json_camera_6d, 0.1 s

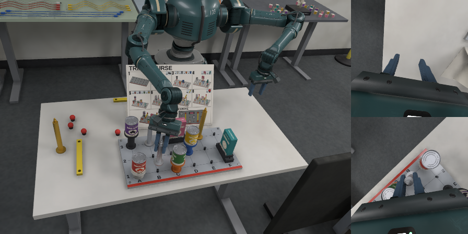R -57 120 1055, -21 93 29, -97 -24 9, 19. L 412 -124 1445, -12 75 65, -94 12 -31, 52. Base. Camera 934, 12 -75 -65
{"right": {"position": [-0.057, 0.120, 1.055], "rotation": [-0.158, 0.265, -0.951, -0.965, -0.244, 0.092], "gripper": 0.019}, "left": {"position": [0.412, -0.124, 1.445], "rotation": [0.309, 0.656, -0.689, -0.943, 0.117, -0.313], "gripper": 0.052}, "base": [0.000, 0.000, 0.000]}

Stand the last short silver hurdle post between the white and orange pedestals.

{"right": {"position": [-0.060, 0.142, 1.074], "rotation": [-0.157, 0.262, -0.952, -0.966, -0.242, 0.092], "gripper": 0.000}, "left": {"position": [0.412, -0.124, 1.445], "rotation": [0.310, 0.656, -0.689, -0.943, 0.116, -0.313], "gripper": 0.052}, "base": [0.000, 0.000, 0.000]}
